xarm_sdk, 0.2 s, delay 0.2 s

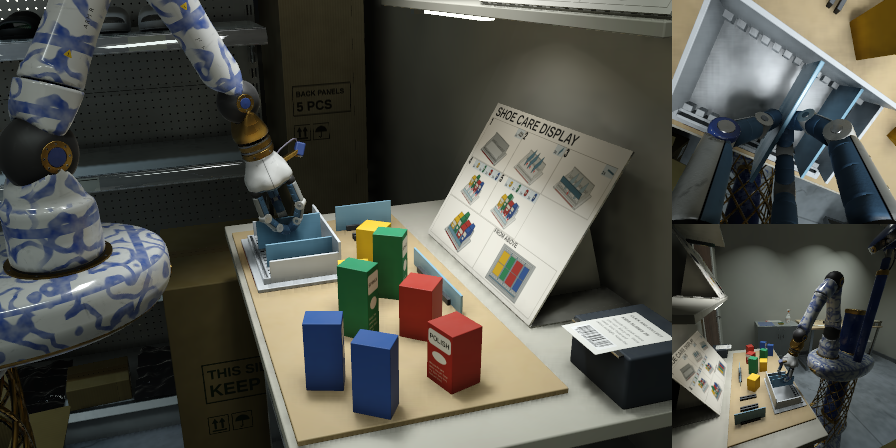R 460 62 943, 29 -2 -96, -15 -99 -2, 1, tips 0 -11 146, 6 4 145, -5 4 146. Base. Camera 62 -1067 1388, 38 86 -35, 91 -42 -4
arm.set_servo_cartesian([460.0, 61.9, 943.0, -178.5, -16.8, -9.2])
arm.set_gripper_position(3)
arm.move_thumb(0.0, -10.8, 146.4)
arm.move_index(6.2, 4.1, 145.2)
arm.move_middle(-5.2, 4.0, 145.9)
base.move(0.0, 0.0, 0.0)

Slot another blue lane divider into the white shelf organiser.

arm.set_servo_cartesian([466.6, 60.9, 934.8, -176.8, -15.7, -10.2])
arm.set_gripper_position(0)
arm.move_thumb(0.0, 1.8, 140.0)
arm.move_index(-7.7, -4.5, 136.3)
arm.move_middle(8.9, -5.3, 135.4)
